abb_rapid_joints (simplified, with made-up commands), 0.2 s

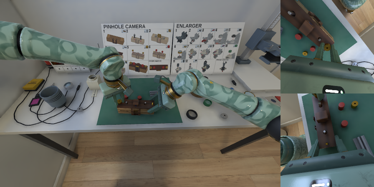R joints 72 36 -69 104 -117 74 -52, 503 -36 40, 0 61 -79, 100 -1 0, 48. L joints 121 25 -120 103 -101 77 -97, 504 110 69, 0 0 -100, -54 84 0, 21. Torso joints 207. Base. Head 2 49. Camera 204 3 473, 65 2 -76, 4 -100 0
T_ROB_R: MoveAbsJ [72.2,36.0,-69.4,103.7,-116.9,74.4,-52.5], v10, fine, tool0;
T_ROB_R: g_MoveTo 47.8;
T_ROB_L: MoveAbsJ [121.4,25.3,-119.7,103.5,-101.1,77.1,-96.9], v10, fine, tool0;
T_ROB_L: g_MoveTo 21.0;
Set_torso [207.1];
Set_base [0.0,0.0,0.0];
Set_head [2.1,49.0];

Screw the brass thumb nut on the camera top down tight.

T_ROB_R: MoveAbsJ [72.1,36.1,-69.3,103.7,-116.9,74.2,-52.5], v10, fine, tool0;
T_ROB_R: g_MoveTo 37.7;
T_ROB_L: MoveAbsJ [121.8,24.8,-120.5,103.5,-100.8,76.7,-109.5], v20, fine, tool0;
T_ROB_L: g_MoveTo 0.0;
Set_base [0.0,-0.1,0.0];
